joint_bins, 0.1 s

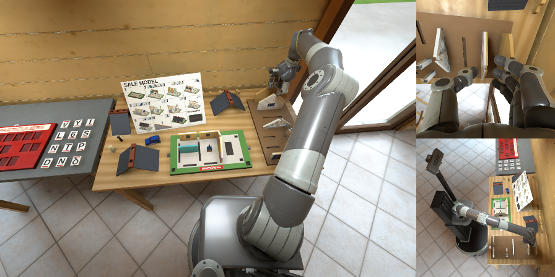R joints 29 59 27 50 -45 83 -41, 783 -222 169, 9 2 -100, 99 14 10, 31, tips 0 -28 176, 30 26 178, 0 26 178, -30 26 178. Torso joints 768. Base. Head 1 57. Camera 12 158 810, 55 1 -84, 2 -100 0

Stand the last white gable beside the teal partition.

128 129 128 127 128 128 128 51 128 128 128 128 128 128 128 128 128 128 128 128 128 128 128 128 128 128
